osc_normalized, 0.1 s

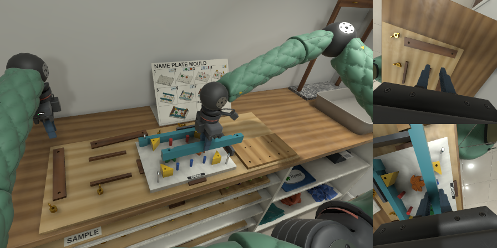R 521 261 123, 0 -1 -100, -100 -3 0, 21. L 654 755 180, 0 0 -100, 99 12 0, 25. Camera 26 570 647, 73 -33 -60, -35 -93 9

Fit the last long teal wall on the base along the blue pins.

[-0.080, 0.079, -0.011, 0.000, 0.000, 0.000, 1.00, 0.000, 0.000, 0.000, 0.000, 0.000, 0.000, 0.55]
